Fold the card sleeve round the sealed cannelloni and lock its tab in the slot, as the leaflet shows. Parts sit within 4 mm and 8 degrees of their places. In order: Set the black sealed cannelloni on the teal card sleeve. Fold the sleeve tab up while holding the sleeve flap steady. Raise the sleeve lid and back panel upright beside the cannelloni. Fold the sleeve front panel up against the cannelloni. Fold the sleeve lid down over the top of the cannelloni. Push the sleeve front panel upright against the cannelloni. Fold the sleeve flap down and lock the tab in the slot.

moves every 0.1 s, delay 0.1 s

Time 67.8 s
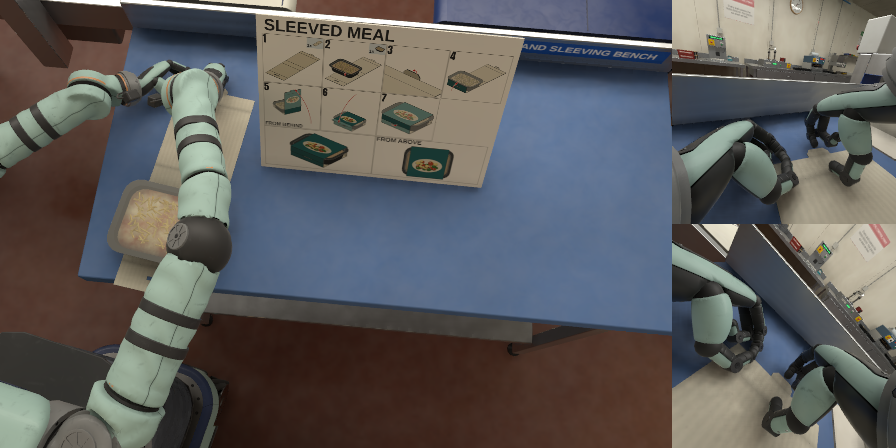C573 R442766396500600500522500598018t514518591i514561592m505536562e452705302 L430766399577561484480500402000t516466589i517459591m505462553e334742336

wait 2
R500499499
hold
R500499499499501500500
R501500500496501501500
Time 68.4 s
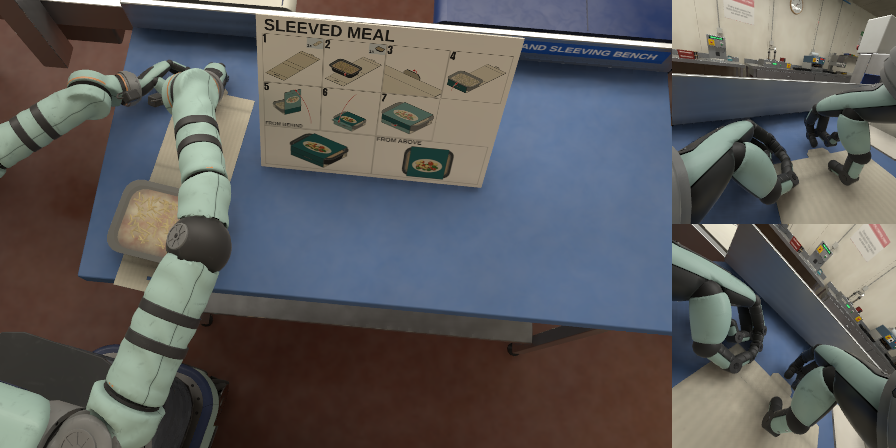C573 R443766396500600500522500598018t514518591i514561592m505536562e452706302 L430766399577561484480500402000t516466589i517459591m505462553e334742336

R500501499495500501500 L499503499
R499501497
R499501496
R499501496
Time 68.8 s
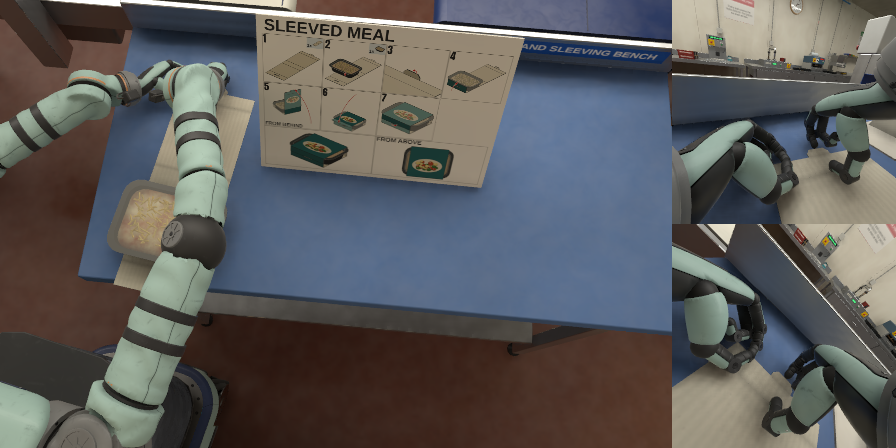C573 R443766396499600495523505597018t514518591i514561591m505536562e450707303 L430766399577561484480500402000t516466589i517459591m505462553e334742336

R499501496
R499500496
R499501496
hold
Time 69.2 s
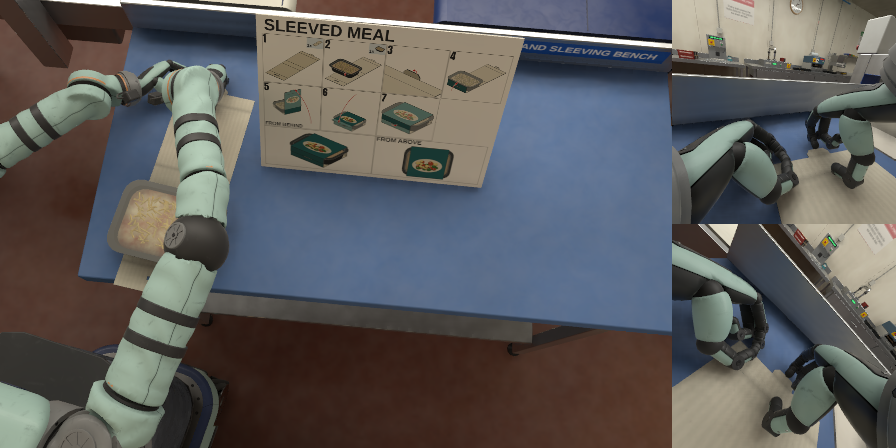C573 R442766395499600495523505597019t514518591i513563592m505536562e451706302 L430766399577561484480500402000t516466589i517459591m505462553e334742336

Ri501496499
hold
Ri501495499
R499500498i501494499
R499499497 L499504499
R499498497i501493499
